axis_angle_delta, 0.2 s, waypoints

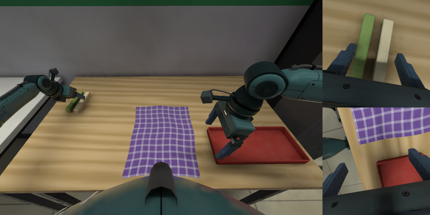R 339 -165 969, -1 20 -98, 100 0 -1, 110. L 649 452 859, 56 -5 -82, -8 -100 1, 71. Base. Head 0 46. Camera 110 0 1333, 70 0 -72, 0 -100 0

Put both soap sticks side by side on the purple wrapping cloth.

left position: 0.3 0.5 -1.3; rotation: 0.89 -0.36 -0.27 0.2; gripper: 8.8
base: 0.0 0.0 0.0
